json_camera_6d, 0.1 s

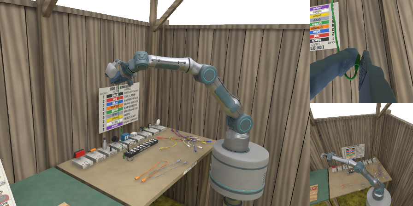R -241 -127 1346, -70 35 63, -71 -21 -67, 10. Base. Camera 1619, 5 -97 -23
{"arm": {"position": [-0.241, -0.127, 1.346], "rotation": [0.101, 0.913, -0.395, -0.712, -0.211, -0.670], "gripper": 0.010}, "base": [0.000, 0.000, 0.000]}

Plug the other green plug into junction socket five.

{"arm": {"position": [-0.242, -0.126, 1.346], "rotation": [0.102, 0.914, -0.393, -0.713, -0.209, -0.669], "gripper": 0.006}, "base": [0.000, 0.000, 0.000]}
